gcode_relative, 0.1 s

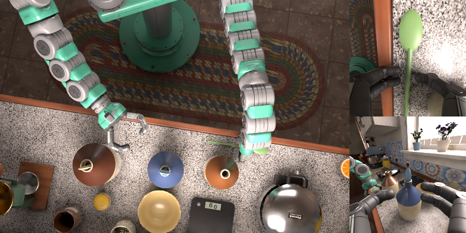R 723 -255 281, 89 41 -21, 42 -91 -1, 47, tips 0 -33 129, 12 31 131, -12 31 131. L 849 109 4, 9 -4 -99, 89 -45 10, 25, tips 0 21 129, 12 -20 131, -12 -20 131. Camera 791 -151 1384, -10 3 -99, 31 95 0

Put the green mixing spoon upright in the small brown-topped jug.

T1 G91 G1 X0.1 Y0.7 Z0.0 A0.0 B0.0 C0.0 S47.0
T2 G91 G1 X-0.1 Y0.7 Z-1.0 A0.0 B0.0 C0.0 S25.3
